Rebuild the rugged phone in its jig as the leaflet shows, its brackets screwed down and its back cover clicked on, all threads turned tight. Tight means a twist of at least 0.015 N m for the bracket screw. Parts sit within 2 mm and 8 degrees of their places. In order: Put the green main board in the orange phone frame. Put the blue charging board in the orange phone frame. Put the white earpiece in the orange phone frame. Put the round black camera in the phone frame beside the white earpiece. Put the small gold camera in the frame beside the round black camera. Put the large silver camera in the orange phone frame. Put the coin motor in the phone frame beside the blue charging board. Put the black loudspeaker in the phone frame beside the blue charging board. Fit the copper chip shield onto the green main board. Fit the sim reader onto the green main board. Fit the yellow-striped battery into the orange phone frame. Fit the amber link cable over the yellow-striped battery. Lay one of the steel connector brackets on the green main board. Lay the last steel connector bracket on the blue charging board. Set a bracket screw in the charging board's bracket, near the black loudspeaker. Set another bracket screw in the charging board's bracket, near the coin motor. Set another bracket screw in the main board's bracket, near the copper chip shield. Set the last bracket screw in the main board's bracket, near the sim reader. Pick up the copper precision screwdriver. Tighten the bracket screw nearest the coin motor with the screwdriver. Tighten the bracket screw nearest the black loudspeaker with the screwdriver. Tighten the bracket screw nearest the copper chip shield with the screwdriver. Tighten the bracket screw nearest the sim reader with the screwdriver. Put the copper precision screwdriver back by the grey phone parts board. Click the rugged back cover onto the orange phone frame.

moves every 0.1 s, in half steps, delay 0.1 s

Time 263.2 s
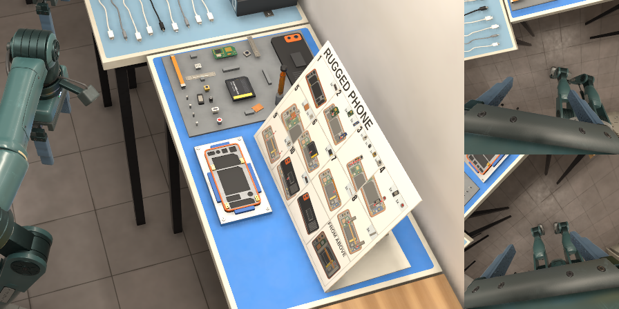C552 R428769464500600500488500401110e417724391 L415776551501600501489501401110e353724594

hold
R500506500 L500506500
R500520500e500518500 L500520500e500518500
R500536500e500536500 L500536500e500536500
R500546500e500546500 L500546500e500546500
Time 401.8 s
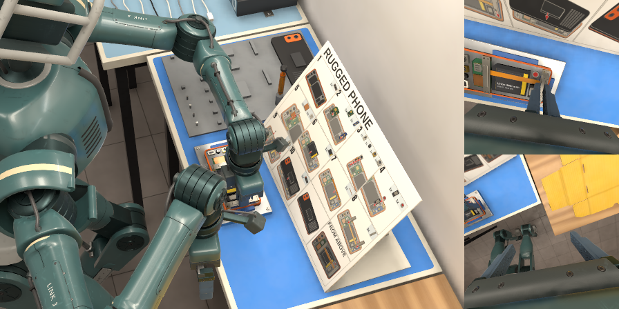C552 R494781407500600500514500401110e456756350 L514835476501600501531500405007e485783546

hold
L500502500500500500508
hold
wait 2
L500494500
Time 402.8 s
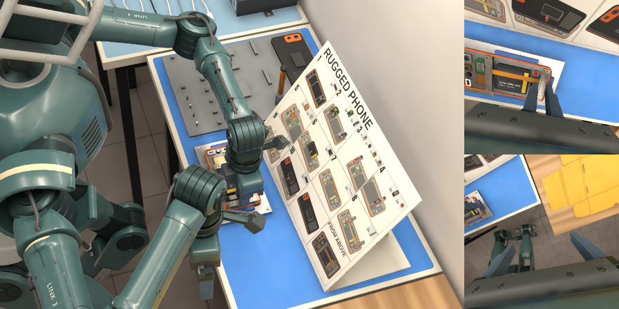C552 R494781407500600500514500401110e456756350 L514832477501600501531500405015e486781546

L482494536
L469496561
L460500583
L452502599500500500500
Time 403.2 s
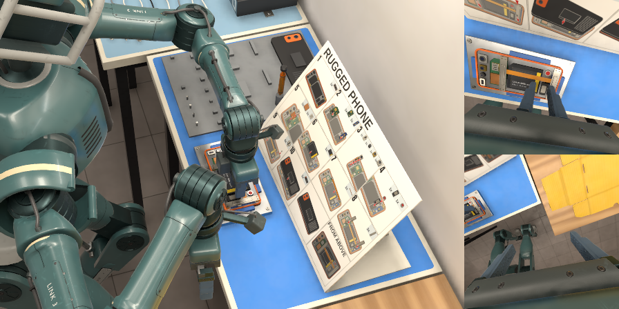C552 R494781407500600500514500401110e456756350 L511831484500600500531500405024e484782554

L448500604
L447500606e444490602
L447500606
L450500600
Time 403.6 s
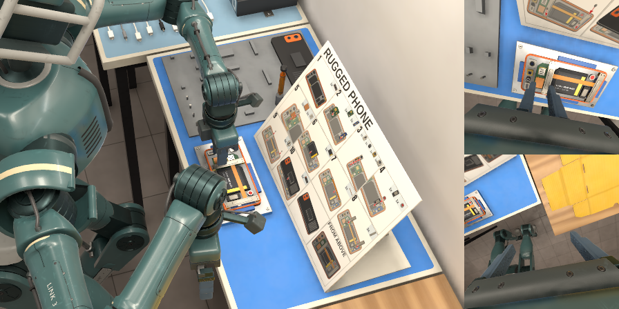C552 R494781407499600500514500401110e456756350 L500832506501600500531500405024e474782576

L456500592
L461502579
L469506561
L480510541
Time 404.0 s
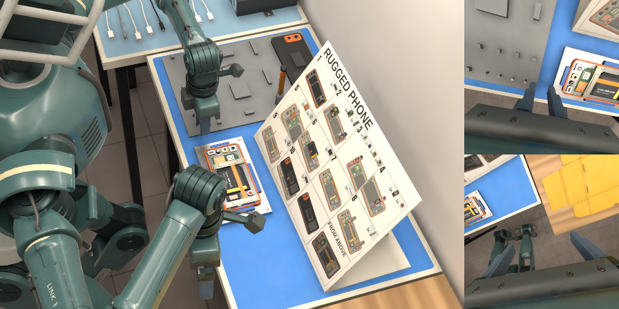C552 R494781407500600500514500401110e456756350 L490832527501600500531499405024e456780596

L490512524
L495510511
hold
hold
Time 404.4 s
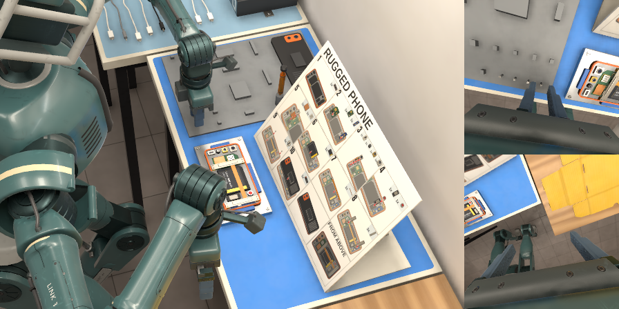C552 R494781407500600500514500401110e456756350 L488834532500600500531500405024e453780598

hold
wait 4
L500504500
L500510500
L500512500
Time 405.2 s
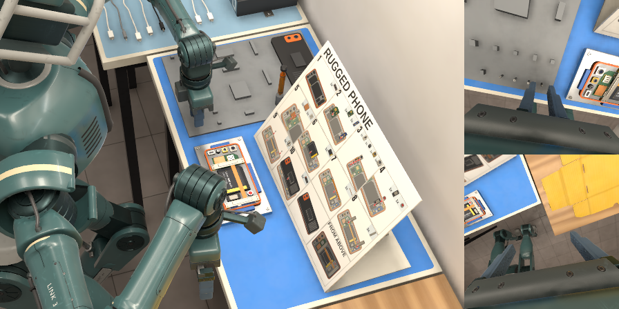C552 R494781407500600500514500401110e456756350 L488835532500600500531500405024e453780598

L500512500500500500497
L500508500
L500506500500500500497
hold
